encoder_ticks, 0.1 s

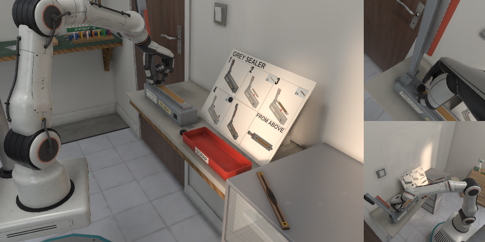R joints -46 12 97 -31 44 22, 525 450 105, 0 1 -100, 90 43 1, 20, tips 22 37 176, 22 96 178, 9 61 104, -14 57 93, -30 55 84. Torso joints 349. Base. Camera 255 -848 592, 25 85 -47, 96 -28 0
1521,2179,3150,1691,2546,2297,20,22,37,176,22,96,178,9,61,104,-14,57,93,-30,55,84,349,0,0,2048

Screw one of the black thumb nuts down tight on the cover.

1526,2175,3154,1712,2533,2281,24,21,34,177,21,98,178,9,61,105,-14,57,93,-30,55,85,349,0,0,2048
